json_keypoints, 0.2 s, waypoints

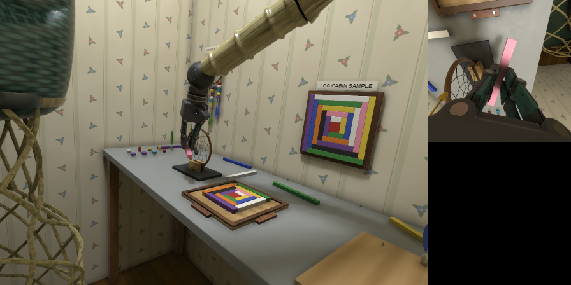R 529 -123 134, 8 23 -97, -76 64 8, 15. Camera -91 -620 289, 83 52 -18, 54 -84 8
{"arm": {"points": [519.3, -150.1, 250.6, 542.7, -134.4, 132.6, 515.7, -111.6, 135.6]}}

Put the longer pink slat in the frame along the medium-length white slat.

{"arm": {"points": [505.8, -208.3, 243.9, 522.1, -188.1, 126.3, 510.7, -171.9, 129.3]}}
